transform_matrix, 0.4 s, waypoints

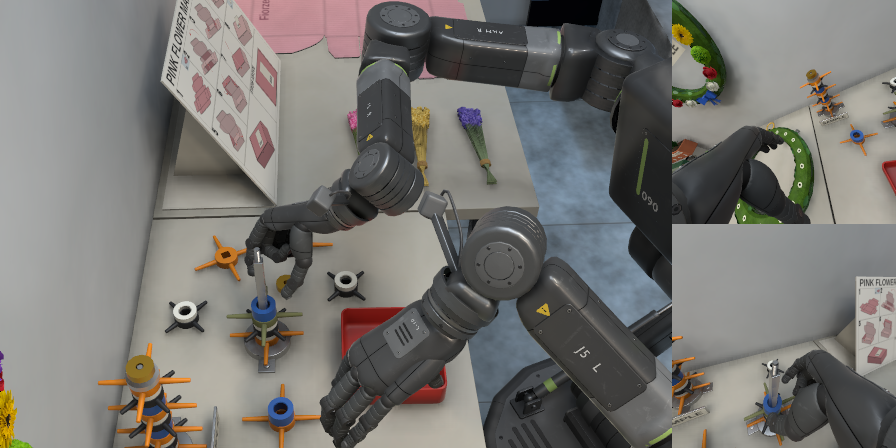R 634 -140 132, 44 24 -87, 48 -88 0, 29, tips 15 16 124, 15 77 125, 6 43 74, -10 40 66, -22 39 59. L 600 147 238, 0 0 -100, -100 0 0, 96, tips 15 12 123, 21 -106 124, 4 -106 125, -13 -107 122, -28 -104 102. Camera 811 560 973, -25 -65 -72, -93 37 -1
right matrix: 0.761 0.477 0.441 0.634 0.412 -0.879 0.239 -0.140 0.501 0.000 -0.865 0.132; gripper: 0.029; thumb: 0.015 0.016 0.124; index: 0.015 0.077 0.125; middle: 0.006 0.043 0.074; ring: -0.010 0.040 0.066; little: -0.022 0.039 0.059
left matrix: 0.001 -1.000 -0.004 0.600 -1.000 -0.001 0.000 0.147 0.000 0.004 -1.000 0.238; gripper: 0.096; thumb: 0.015 0.012 0.123; index: 0.021 -0.106 0.124; middle: 0.004 -0.106 0.125; ring: -0.013 -0.107 0.122; little: -0.028 -0.104 0.102

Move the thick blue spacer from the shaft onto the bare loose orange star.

right matrix: 0.784 0.418 0.458 0.645 0.363 -0.908 0.208 -0.136 0.503 0.003 -0.864 0.087; middle: 0.006 0.044 0.074; little: -0.021 0.040 0.058
left matrix: 0.001 -1.000 -0.003 0.599 -1.000 -0.001 0.001 0.147 -0.001 0.003 -1.000 0.239
